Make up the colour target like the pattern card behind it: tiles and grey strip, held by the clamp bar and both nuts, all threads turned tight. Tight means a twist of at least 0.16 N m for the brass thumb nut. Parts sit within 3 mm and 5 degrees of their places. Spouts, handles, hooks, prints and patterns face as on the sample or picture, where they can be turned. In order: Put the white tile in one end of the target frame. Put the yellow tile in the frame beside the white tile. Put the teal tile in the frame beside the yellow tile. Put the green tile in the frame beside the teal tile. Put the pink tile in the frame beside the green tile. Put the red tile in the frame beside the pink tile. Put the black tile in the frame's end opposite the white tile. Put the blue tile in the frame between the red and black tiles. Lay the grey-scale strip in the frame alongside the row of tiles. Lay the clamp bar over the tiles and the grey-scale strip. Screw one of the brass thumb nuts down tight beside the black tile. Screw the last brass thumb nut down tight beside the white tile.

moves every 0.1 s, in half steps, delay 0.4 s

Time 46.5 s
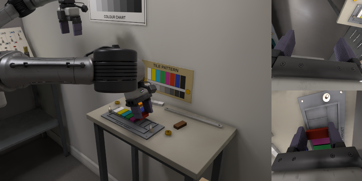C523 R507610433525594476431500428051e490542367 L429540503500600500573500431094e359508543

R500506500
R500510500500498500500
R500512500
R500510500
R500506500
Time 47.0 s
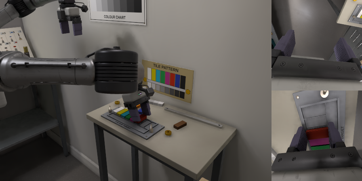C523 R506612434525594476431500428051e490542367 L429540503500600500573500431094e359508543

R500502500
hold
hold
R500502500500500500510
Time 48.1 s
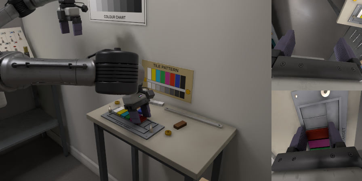C523 R506615434525594476431500427059e491543368 L429540503500600500573500431094e359508543

R492468531500498500500
R486474565500496500500e511480556
R478486587500494500500e513482581
R476494595500492500500e510492593
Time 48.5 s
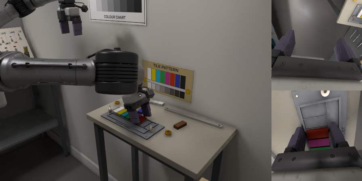C523 R506613434525594476431500427059e491543368 L429540503500600500573500431094e359508543

R476500595500492500500e505496596
R476500595500494500500
R476502595500494500500
R477508591502494500500
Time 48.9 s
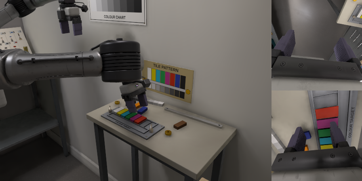C523 R503608449526594477434500425059e492540379 L429539503500600500573500431094e359507543

R480516571502494500500
R487524542
R496520517500498500500
R499510504
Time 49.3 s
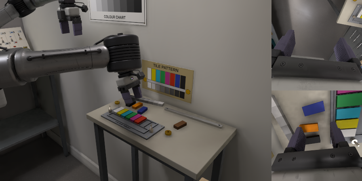C523 R498609469527594478438500422059e492540399 L429540503500600500573500431094e359508543

hold
hold
R500504498
R500508498
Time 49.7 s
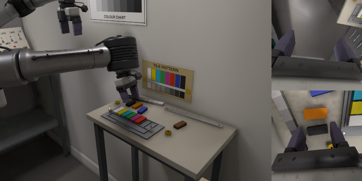C523 R495613477527594479440500420059e491543410 L429540503500600500573500431094e359508543

R500512500
R500514500
R500512500
R500508500
R500504500
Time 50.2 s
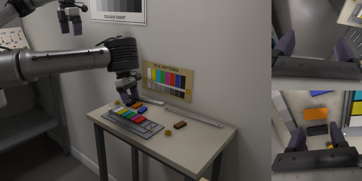C523 R495614477527594479440500420059e491543410 L429540503500600500573500431094e359508543

hold
R500500500500500500481
hold
hold
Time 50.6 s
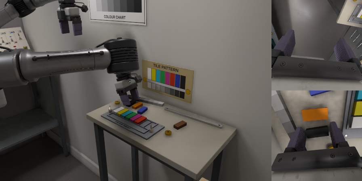C523 R495616477527594479440500420059e491544411 L429540503500600500573500431094e359508543

hold
hold
hold
hold
hold
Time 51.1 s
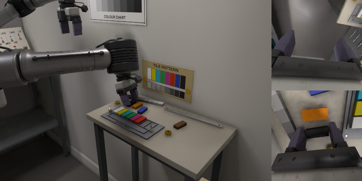C523 R495616477527594479440500420052e491545411 L429540503500600500573500431094e359508543

R500478498
R502458492e502470484
R515452467500502500500
R524462436500504500500
R532478413500506500500
R536494404500506500500
